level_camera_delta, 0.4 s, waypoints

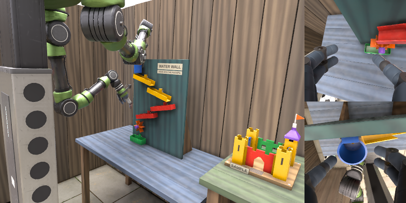R -102 -24 1388, 1 100 -1, 73 -1 -68, 65, tips 0 -41 145, 12 41 147, -12 41 146. L -172 278 1359, 19 78 60, 72 30 -62, 59, tips 0 39 145, 12 -38 147, -12 -38 147. Base. Camera 588, 1 18 98, 100 -4 0

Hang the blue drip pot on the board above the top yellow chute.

R548485439522502503501t500500500i500501500m500500500 L500500500500500500501t500500500i500500500m500500500
